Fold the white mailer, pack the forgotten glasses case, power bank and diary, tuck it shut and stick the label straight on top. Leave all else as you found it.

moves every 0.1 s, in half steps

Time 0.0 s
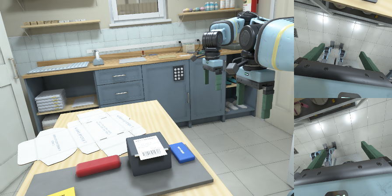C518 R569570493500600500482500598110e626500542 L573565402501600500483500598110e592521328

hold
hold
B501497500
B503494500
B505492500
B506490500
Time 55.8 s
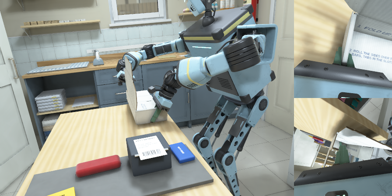C518 R466582550527557423563551559000e496538654 L494601476448586499476487596009e574524428

R511488506512474544500
R510488503510474544500
R510490503510474544500e496468499
R510490503512474544500
R508488503512476542500
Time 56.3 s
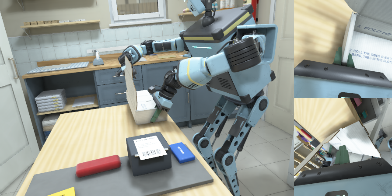C518 R469579551517575436522561576000e495530655 L494601476448586499476487596009e574524428

R507488505510474542500
R507486505510474544500
R508486503510474544500
R508488503511476540500
R504492503507486525500
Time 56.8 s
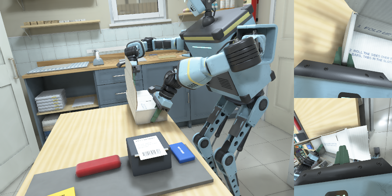C518 R471575552500584445481554582000e495525655 L494601476448586499476487596009e574524428

hold
hold
R500502500500500500500
L500498500502500500500
hold
hold
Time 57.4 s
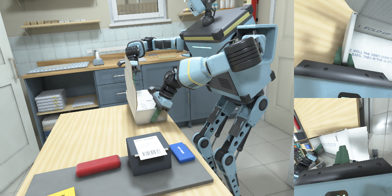C518 R471575552499584446479553582000e495524655 L494601476448586499476486596009e574524428

L500500500
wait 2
R471510492499496496500
R442522484497490490500
R428528478496488487500
R435526477497490490500e477518444
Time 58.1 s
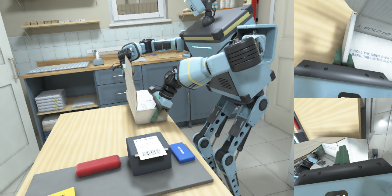C518 R461579549508583444478556580000e492528649 L494601476448586499476486596009e574524428

R458524470499494494500e481512447
R481520461498496498500e486512456
R500520458e489510462
R511518461500502502500
R527510481498508512500
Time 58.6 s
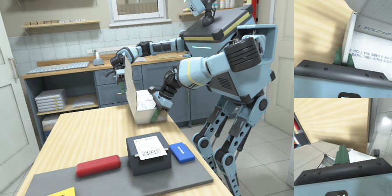C518 R456585539512582444477557579000e488531637 L494600476448586499476486596009e574524427

R542506504499514520500
R547502510506518527500
R550504503514518530500
R550506491517516535500
R545508484519516535500
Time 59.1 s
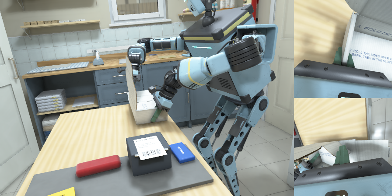C518 R468586539482585451475544586000e489524641 L495601476448586500477487596009e575524427

R537508477519514535500
R531506468517512535500
R524508459520510531500
R516508454525506526500
R507506450526504518500
